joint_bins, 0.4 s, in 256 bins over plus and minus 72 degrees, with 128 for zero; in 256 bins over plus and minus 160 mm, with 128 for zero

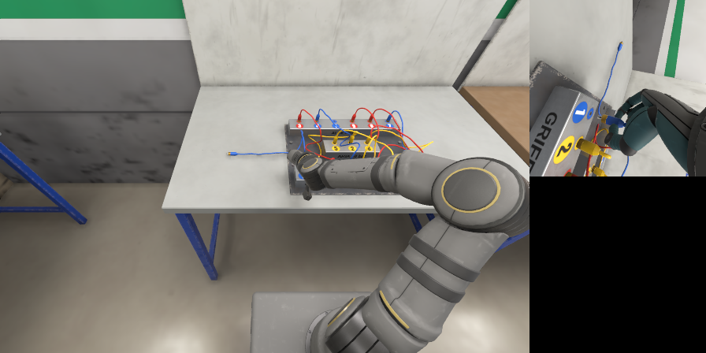R joints 52 38 64 124 34 -33 -122, 566 30 87, 60 -48 -64, 64 77 2, 4, tips 15 26 90, 16 47 92, 6 38 53. Torso joints 525. Base. Head 0 50. Camera 17 158 653, 64 0 -77, 0 -100 0

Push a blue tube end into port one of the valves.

128 128 128 128 128 129 128 0 128 128 128 128 128 128 128 128 128 128 128 128 128 128 128
